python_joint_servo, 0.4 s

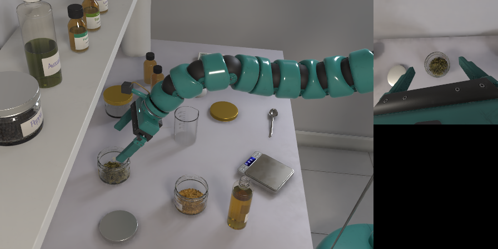R joints 2 17 21 12 25 -22 2, 768 -571 878, 55 -33 -77, -52 -86 0, 110. Torso joints 699. Camera 1225 169 1665, -52 -56 -64, -76 64 5
arm.servo_j([0.040, 0.289, 0.370, 0.214, 0.444, -0.379, 0.029])
arm.gripper.move(0.110)
torso.move(0.699)

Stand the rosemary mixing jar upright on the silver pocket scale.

arm.servo_j([0.051, 0.303, 0.344, 0.177, 0.425, -0.342, -0.037])
